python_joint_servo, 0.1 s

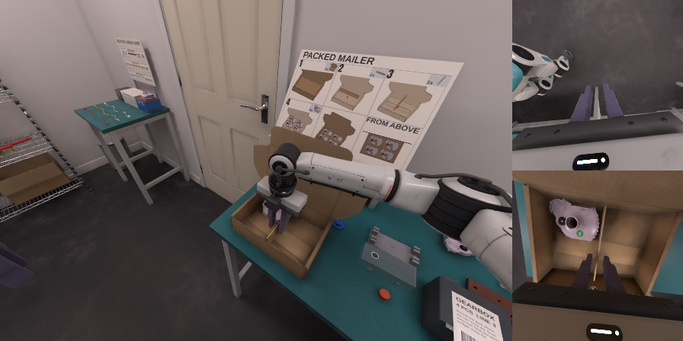R joints 76 19 -85 84 -103 88 102, 487 -63 61, 0 0 -100, -61 -79 0, 26. L joints 37 107 -24 130 109 -91 -4, 280 400 240, 0 0 -100, 58 82 0, 25. Torso joints 383. Base. Head 0 39. Camera 155 1 562, 77 1 -64, 1 -100 0
right.servo_j([1.319, 0.333, -1.492, 1.460, -1.804, 1.543, 1.774])
right.gripper.move(0.026)
left.servo_j([0.638, 1.876, -0.426, 2.269, 1.907, -1.590, -0.069])
left.gripper.move(0.025)
torso.move(0.383)
base.move(0.000, 0.000, 0.000)
head.move(0.008, 0.689)

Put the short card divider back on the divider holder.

right.servo_j([1.299, 0.331, -1.503, 1.452, -1.823, 1.519, 1.771])
left.servo_j([0.639, 1.876, -0.427, 2.270, 1.907, -1.589, -0.069])
